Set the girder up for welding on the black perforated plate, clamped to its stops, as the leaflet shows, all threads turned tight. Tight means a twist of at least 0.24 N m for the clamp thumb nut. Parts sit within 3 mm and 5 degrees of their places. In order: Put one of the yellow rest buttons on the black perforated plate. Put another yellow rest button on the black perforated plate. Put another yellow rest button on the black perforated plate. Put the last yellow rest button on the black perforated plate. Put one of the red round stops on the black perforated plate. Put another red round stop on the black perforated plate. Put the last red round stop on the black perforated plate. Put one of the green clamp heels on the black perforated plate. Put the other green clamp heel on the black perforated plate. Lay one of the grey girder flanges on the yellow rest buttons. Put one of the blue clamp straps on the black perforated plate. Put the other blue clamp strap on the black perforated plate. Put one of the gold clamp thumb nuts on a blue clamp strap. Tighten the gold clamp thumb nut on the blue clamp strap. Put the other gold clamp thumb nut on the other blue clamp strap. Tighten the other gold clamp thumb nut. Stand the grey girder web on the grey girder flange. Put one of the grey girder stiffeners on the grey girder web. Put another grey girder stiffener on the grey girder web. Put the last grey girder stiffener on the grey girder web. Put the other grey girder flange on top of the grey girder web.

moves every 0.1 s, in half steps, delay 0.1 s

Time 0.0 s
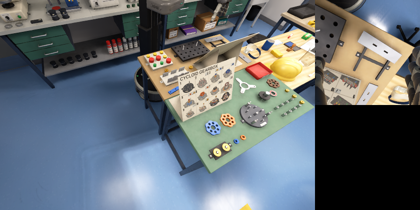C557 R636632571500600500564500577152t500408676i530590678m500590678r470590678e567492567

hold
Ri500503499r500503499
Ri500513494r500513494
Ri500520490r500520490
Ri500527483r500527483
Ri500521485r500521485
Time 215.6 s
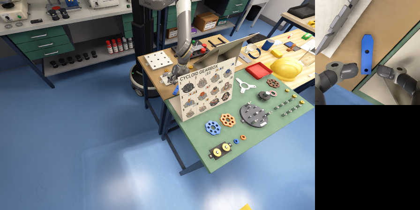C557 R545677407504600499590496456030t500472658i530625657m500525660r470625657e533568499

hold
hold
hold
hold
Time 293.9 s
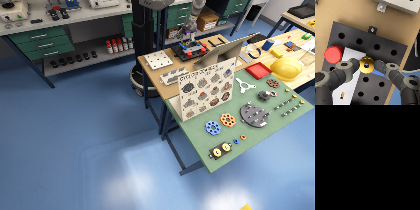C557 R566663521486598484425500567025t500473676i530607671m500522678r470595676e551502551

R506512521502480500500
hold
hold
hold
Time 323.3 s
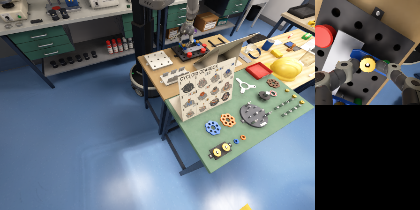C557 R566670522500600500420500560027t500474675i530617663m500524677r470622660e540506535

R500500500500504500500t500514495i500494504r500492506
R500500500500538500500i500495503r500492506
R500498500500584500500t500513496i500496503r500493505
R500498500500608500500i500492505
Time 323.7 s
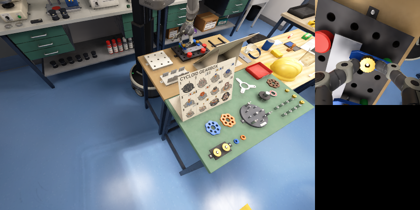C557 R566670522500600500443500582026t500474675i530610668m500523677r470608670e542506537

R500500500500612500500e525498524
R500500500500612498500i500497502r500501499
R500500500500612500500i500497501
R498500500500612500500
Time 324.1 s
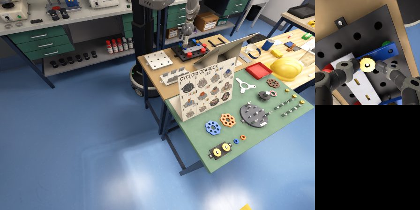C557 R566670522500600500525500597026t500474675i530604672m500523677r470604673e546505541

R500500500500612500500
R500500502500612500500i500496502
R500500502500612500500i500495503
R500500500500612500500e526502528
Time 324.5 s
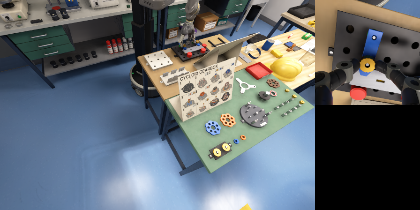C557 R566670522500600500590500543026t500474675i530599675m500523677r470603674e551506545

R500500500500612500500
R500500502500610500500
R498500502500610500500
R498500502500612500500
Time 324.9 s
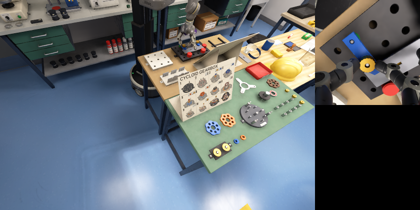C557 R566670522500600500591500460026t500474675i530597676m500523677r470603674e556506551

R500500502500612500500
R500500502500612500500e538512539
R500500502500612500500
R500500502500610500500
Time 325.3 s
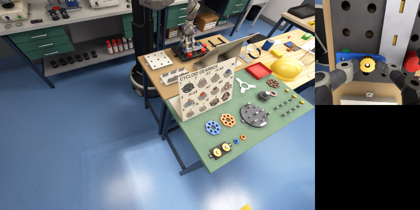C557 R566670522500600500528500404026t500474675i530596676m500524677r470603674e564509559

R498500502500610500500
R500500502500612500500
R500500502500610500500
R500500500500574500500
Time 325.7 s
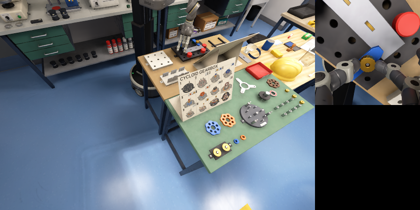C557 R567670522500600500446500416025t500475675i530596676m500524677r470603674e571513568

R498500500500528500500e514510518
hold
hold
hold
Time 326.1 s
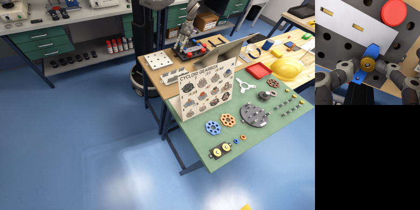C557 R566670522500600500437500422025t500475675i530596676m500524677r470603674e573514570

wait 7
Rt500507498m500488497r500503498
R500502500t500501500m500499500r500501500
Rt500499500m500501500
Rt500497500m500502500
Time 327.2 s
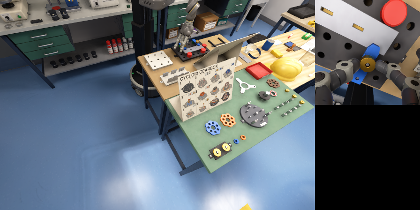C557 R566670523500600500437500422028t500474676i530596676m500525678r470602674e573514570

Rt500496500m500503500r500500501
R500500500r500498501
Rt500497500i500508496m500503500r500505497
Ri500515491r500515490
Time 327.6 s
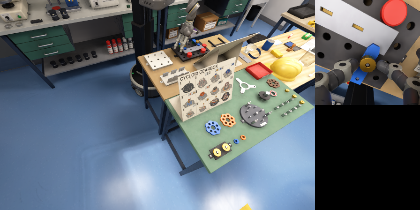C557 R566670523500600500437500423035t500470676i530598675m500528678r470603673e573514570

Rt500498500i500519487r500518487
Ri500518487r500515489
R500502500i500513490r500509492
R500504500i500508494r500505496
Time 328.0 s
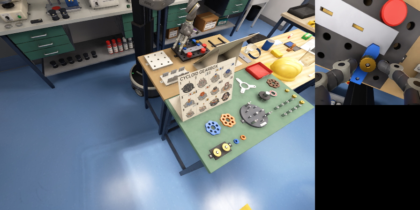C557 R566670523500600500437500423038t500468676i530620661m500529678r470621660e573514570

R500504500i500504496r500504496
Ri500502498r500505496
Rr500505496
Rr500503497
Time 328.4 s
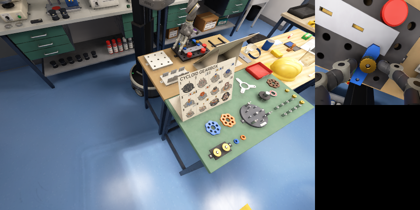C557 R566670523500600500437500423038t500468676i530621661m500529678r470624658e574515570

Ri500503497
Rt500505500i500504496m500495500
hold
Rm500495500
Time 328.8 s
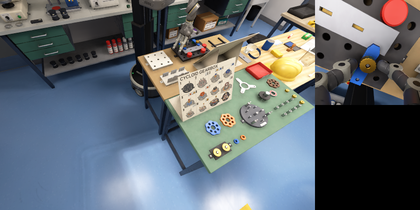C557 R566670523500600500437500423032t500471676i530620661m500526678r470622660e574515570

Rt500505500m500499500
hold
Rt500503499m500493498r500503497
Rt500512496i500502498m500477492r500499500
Rt500522491i500498501m500463483r500496503
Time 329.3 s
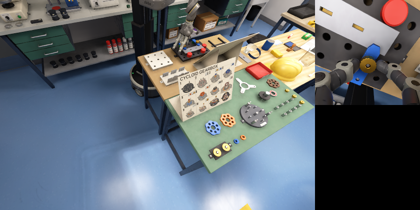C557 R566670523500600500437500423027t500474676i530619662m500524678r470620661e574515570

R500500500500512500500t500526489i500495504m500460480r500494505
R500500502500534500500t500527488i500495504m500460479r500495504
R500500502500550500500i500496503m500460480r500496503
R502500500500554500500i500497502r500496503
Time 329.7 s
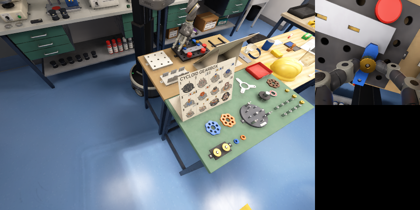C557 R566671523500600500422500438024t500475675i530611668m500523677r470612668e575516572

R504498497500556500500t500526489
R503498495500556500500
R503500495500556500500i500498501r500498501
R502500498500556500500
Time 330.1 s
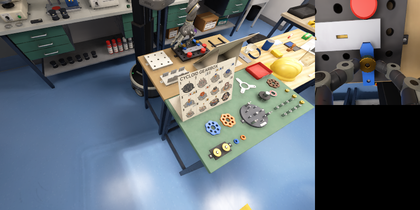C557 R566671523500600500403500475024t500475675i530608670m500523677r470608670e579519576

R502500498500546500500i500497502
R502500498500524498500i500496502r500497502
hold
hold
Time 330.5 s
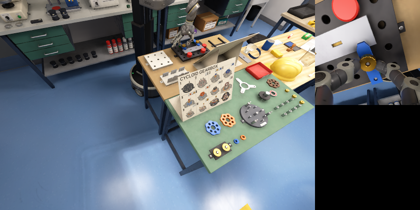C557 R567671523500600501400500496023t500476675i530603673m500523677r470606672e580520578

Ri500496502r500499500
hold
Ri500496502r500499500
Ri500497501r500496502
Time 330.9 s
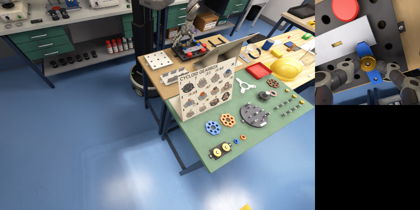C557 R567671523500600501400500496023t500476675i530598675m500523677r470603673e580520578

hold
Ri500497501r500495502
hold
Ri500497501r500496501
Rr500496502
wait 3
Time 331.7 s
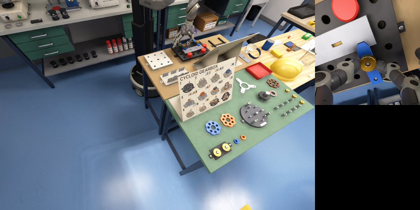C557 R567671523500600501400500496024t500476675i530594676m500523677r470594677e580520578

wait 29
Rt500523490m500464483
Rt500511496m500483494
R501498494t500499500m500500501
Rt500498500m500501500
Rt500497500m500502500
R499500496t500497500m500503499
Rt500494500i500511494m500505499r500511494
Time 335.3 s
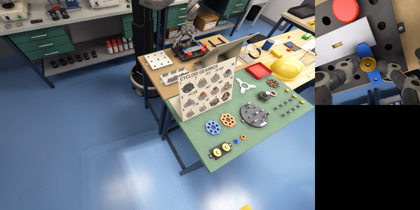C557 R567670523500600500400500496030t500473675i530594676m500526678r470594677e580520578

Rt500494500i500520489m500505500r500519490
Rt500496500i500520489m500503500r500520488
Ri500514491r500515489
Ri500511491r500506495
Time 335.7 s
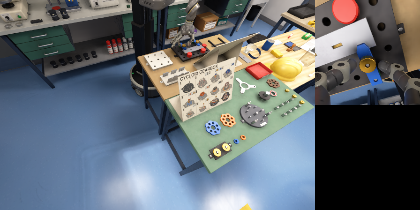C557 R566670523501600500400501496040t500467675i530614665m500531678r470614666e580520577

Ri500508493r500507495
R500496500i500506495
R500492500
R500486500i500502499r500507494
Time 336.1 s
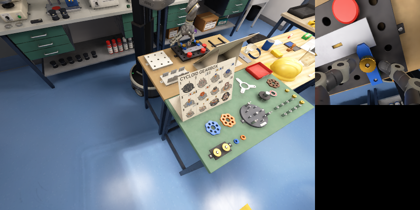C557 R567670523501600500400501496040t500467675i530624658m500531678r470619662e579519578

R500476500
R500468498
R493470477500486502500
R487478445498464502500
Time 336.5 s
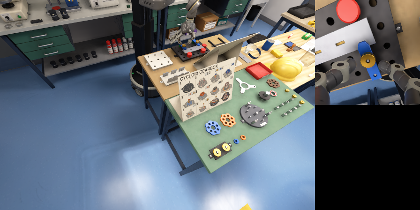C557 R566664522501600500400501494041t500467675i530625657m500531678r470624657e576515579

R483486414500446502500
R479492394500434502500
R476494387498428502500
R475496385498426502500
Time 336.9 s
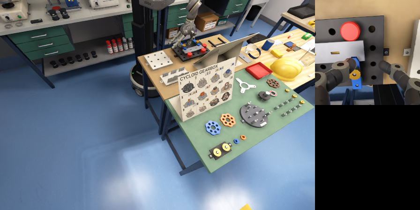C557 R562662502499600500412499452041t500467675i530625657m500531678r470625657e572516562

R475498385498426502500
R475500383496426501500
R477500382496426501500
R475498385496426501500e460522420
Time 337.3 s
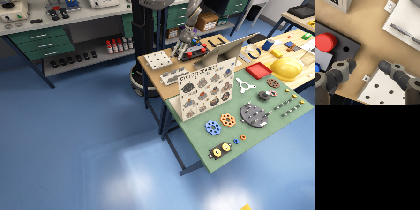C557 R557661476498600497453497412041t500467675i530625657m500531678r470625657e564519542

R475500385496426499500e454526421
R477504384496426499500e448528421
R476508387496428499500
R476510391496430499500
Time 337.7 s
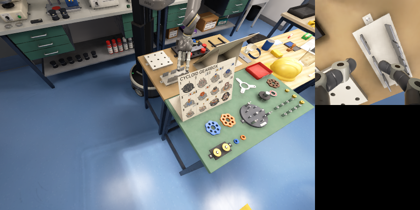C557 R552662451500600495508495400041t500467675i530625657m500531678r470625657e553526524

R481516414498444498500
R489520443498464498500
R497516472498482498500
R500506492
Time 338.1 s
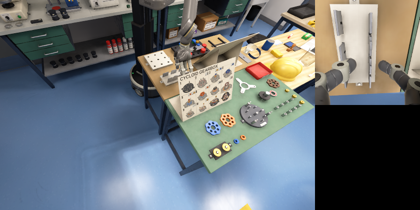C557 R548666434502600495544494410041t500467675i530625657m500531678r470625657e545534514

R500500500498500498500
hold
Rt500501500m500499500
R504508499t500509500m500491500
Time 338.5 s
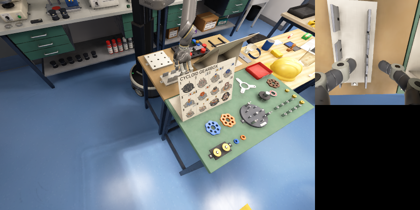C557 R548666434503600494545493411041t500467675i530625657m500531678r470625657e545534514

R506520499t500511500m500489500
R504530499t500504499i500499501m500493498r500499501
R502534500t500500501i500500499m500500501r500500499
R500532500498500500500t500502500i500499500m500497500r500499500
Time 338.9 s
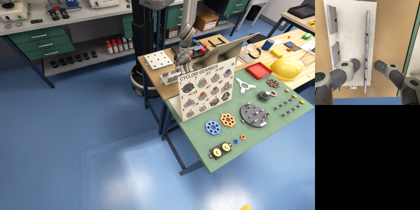C557 R549671433503600494545493411024t500475675i530624657m500521677r470624657e545538512

R500524500t500512496i500496503m500482494r500498502
R500516500t500504500i500501499m500497500r500503497
R500510500t500507498i500499501m500491497r500503497
R500504500t500497502i500502499m500508503r500504496
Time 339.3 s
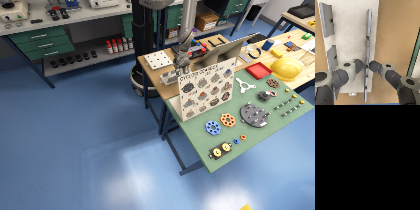C557 R549676433503600493545493411010t500480674i530623658m500514676r470621661e546540511

Rt500498502i500502499r500505496
Rm500507503r500505496
Rr500505496
Rt500501500m500500501
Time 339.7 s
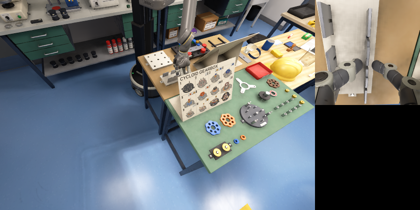C557 R549676433503600493545493411017t500479676i530625657m500519678r470624658e546540511

Rt500505500m500495500r500501499
hold
Rt500505500m500494500
Rt500505500m500495500
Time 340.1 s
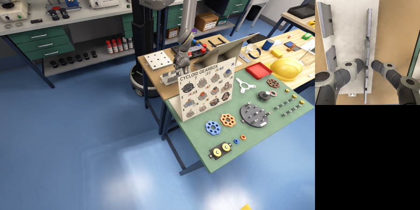C557 R549676433503600493545493411010t500482676i530625657m500515678r470625657e546540511

Rt500505500m500495500
Rt500505500m500494500
Rt500503500m500495500
Rt500506497i500499501m500490495r500498502
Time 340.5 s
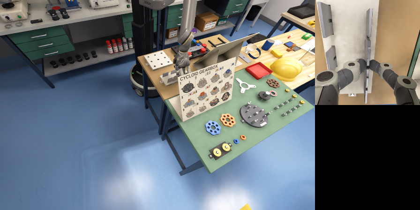C557 R549676433503600493545493411002t500486676i530625657m500511679r470625657e546540511

Rt500514493i500496504m500479488r500495505
Rt500521489i500492507m500469481r500493506
R500496500i500491507m500469482r500492507
R500490500t500521490i500492507m500469482r500492506
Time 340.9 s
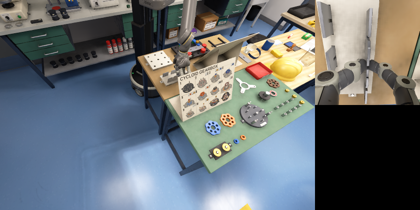C557 R549676433503600493545493411000t500488675i530619662m500509678r470619662e545540511

R500482500i500492506r500492506
R500474500t500520490i500492505r500492506
R500458508i500492505r500492505
R500440522r500495503
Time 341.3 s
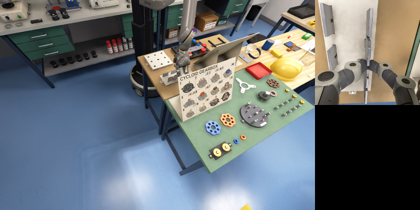C557 R549672434503600493545493411000t500489675i530608670m500509678r470610669e545536513

R504438552i500494504
R505452587i500494503r500496502
R509472608502498500500e512430561
R513488616r500495502
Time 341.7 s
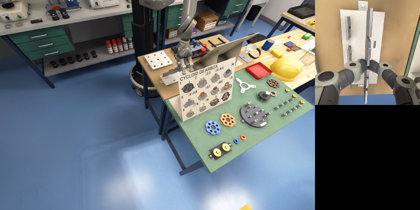C557 R550661447503600493545492411000t500489675i530601674m500509678r470604672e546520524

R523496618i500497501r500496502
R535498615i500496502r500495502
R548500609i500496502r500495502
R555500605
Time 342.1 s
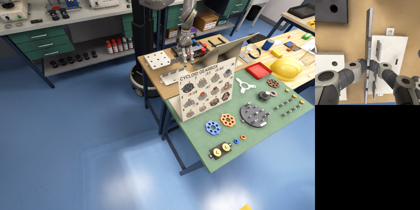C557 R556660473504600493545492411000t500489675i530597675m500509678r470598675e549510537

R563500602
R568498599
R572498598
R574500596
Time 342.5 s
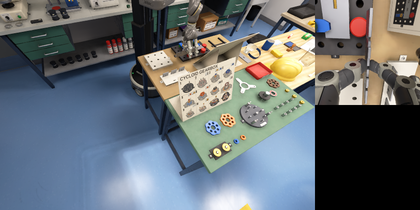C557 R570660495504600493545492411000t500489675i530595676m500509678r470596676e556506551

R572502594e541500572
R568504588
R557508570
R538510550
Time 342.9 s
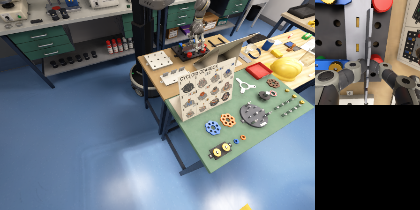C557 R585661515503600493545493411000t500489675i530595676m500509678r470596676e564507565

R520508527
hold
hold
hold
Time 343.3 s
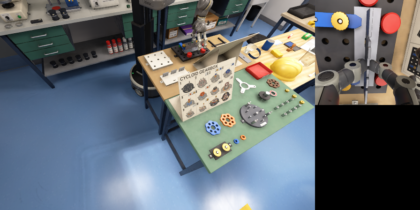C557 R589663520503600493545493411000t500489675i530595676m500509678r470596676e566507567

R500500500498500498500
R500504502495500497500
R498508502495500497500
R498510502
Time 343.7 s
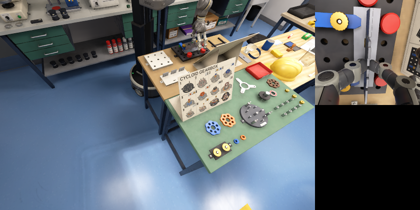C557 R589664520505600491545490411000t500489675i530595676m500509678r470596676e566507566

R498510500498500498500
R500508500
R500504500
R500502500
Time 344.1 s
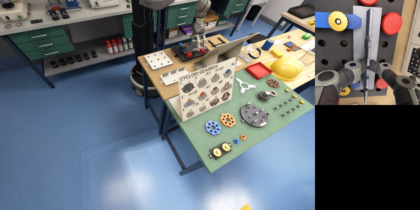C557 R589666520505599490545489412000t500489675i530595676m500509678r470596676e566508565

R500502500
hold
hold
hold
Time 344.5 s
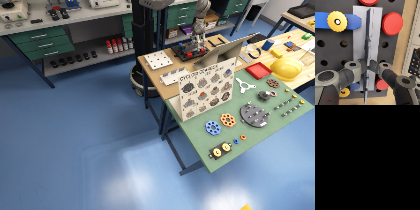C557 R589667520506599490545489412000t500489675i530595676m500509678r470596676e566509564

Rt500510495m500483492
Rt500501500m500499500
Rt500499500m500501500
Rt500498500m500502500
Rt500496499m500503499
Rt500492499i500508496m500507499r500508496
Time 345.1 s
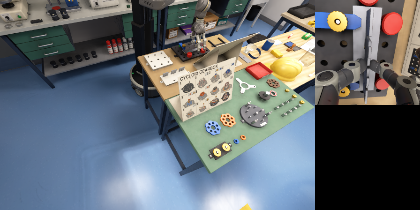C557 R589667520506599490545489412003t500486676i530595676m500512678r470596676e566508564

Rt500492500i500517491m500507500r500516491
Ri500518489r500517490
Rt500498501i500514491r500516489
Rr500512491
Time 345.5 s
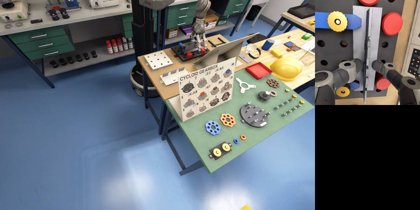C557 R589667520506599490545489412016t500479675i530612668m500519678r470609668e566508564

Ri500508494r500509493
R500498500i500505496r500506495
R500494500i500505496r500504497
R500486500i500506495r500503498
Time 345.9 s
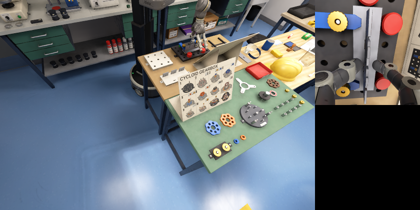C557 R589666520506599490545489412017t500479676i530619662m500519678r470622658e566508565

R500478500i500506495
R500470500
R494458491
R487442474
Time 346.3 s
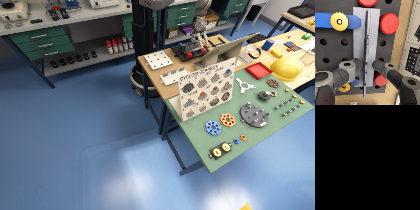C557 R589661520506599490545488412017t500479676i530624657m500519678r470625657e563504569

R475440448
R461452416500500502500
R453470395
R449484388
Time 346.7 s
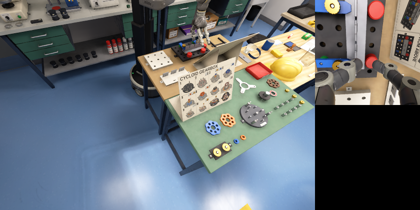C557 R582649506505599490545488412017t500479676i530625657m500519678r470625657e556500564

R449494388e491520434
R449502388
R450512390
R450526392500502500500
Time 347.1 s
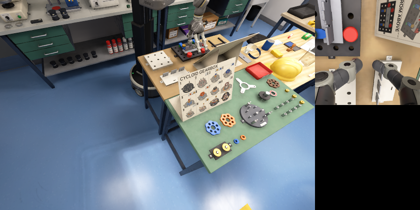C557 R571649481505599490545489412017t500479676i530625657m500519678r470625657e554506548

R454546403
R464568421
R477574445
R489564474
